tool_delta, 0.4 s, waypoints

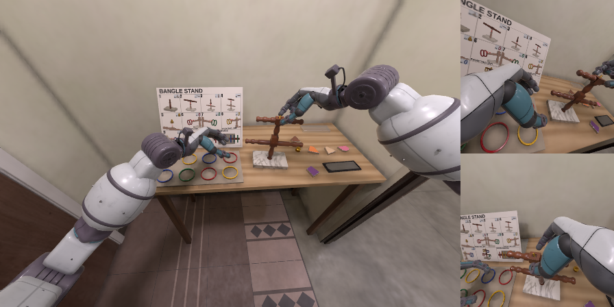R 203 304 516, -62 78 9, 14 0 99, 23, tips 21 28 153, 22 88 155, 9 54 93. L -21 413 464, 82 57 9, 11 0 -99, 67, tips 22 -14 153, 30 -102 155, 6 -102 155. Base. Camera 554, 0 70 72, 100 0 0

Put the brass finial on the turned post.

R506499468500500500499t500500500i500500500m500500500 L500500500t500500500i500500500m500500500
